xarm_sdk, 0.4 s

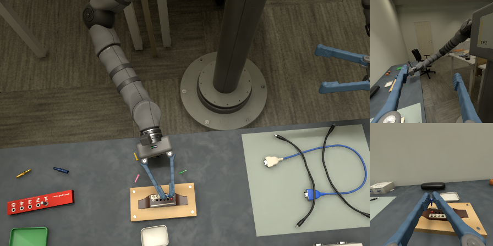R 716 -315 89, 96 23 -14, 23 -97 0, 6. L 442 103 295, -20 -98 -7, -93 21 -29, 124. Camera 815 -258 1001, -33 0 -95, 5 100 -1
right.set_servo_cartesian([716.0, -314.8, 88.6, 178.4, -81.9, 15.0])
right.set_gripper_position(41)
left.set_servo_cartesian([441.5, 102.5, 294.6, -103.3, -72.4, -178.7])
left.set_gripper_position(850)

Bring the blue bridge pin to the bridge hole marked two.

right.set_servo_cartesian([720.2, -320.3, 82.0, 145.2, -78.6, 70.9])
right.set_gripper_position(15)
